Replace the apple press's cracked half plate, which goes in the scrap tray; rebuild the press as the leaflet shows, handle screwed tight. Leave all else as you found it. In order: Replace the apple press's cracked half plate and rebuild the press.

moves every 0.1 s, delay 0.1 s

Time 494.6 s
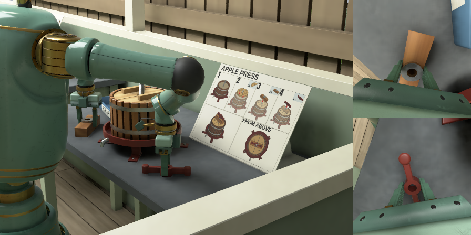C519 R492661599500600500511500599040e505569538 L412660701500600500599500484047e343594717

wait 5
L501500500
hold
hold
L500499500500500500500
L500498500
L500491500
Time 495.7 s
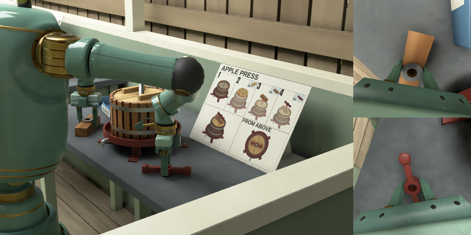C519 R492661599500600500511500599040e505569538 L412660701499600500599501484047e343594717

L500480500
L500463500
L500447499
L502439498500499501500
L505438496500498501500
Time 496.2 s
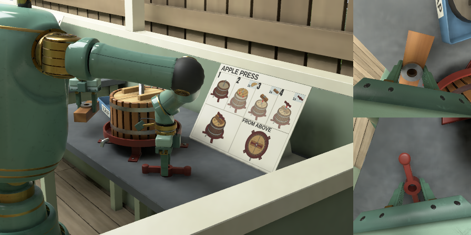C519 R492661599500600500511500599040e505569538 L412641701500600501599500484048e343587720

L511439493500496501500
L517440488499493500500
L525444483499490500500
L532449479500487501500
L538456475500485501500
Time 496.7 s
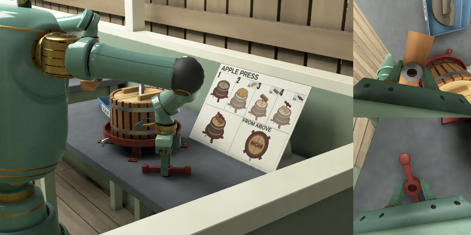C519 R492661599500600500511500599040e505569538 L422611695500600500600500497048e355570724

L543462471500483500500
L546470469500482500500
L548475468500481500500
L549478467500480499500
L549479466500480499500e549478469
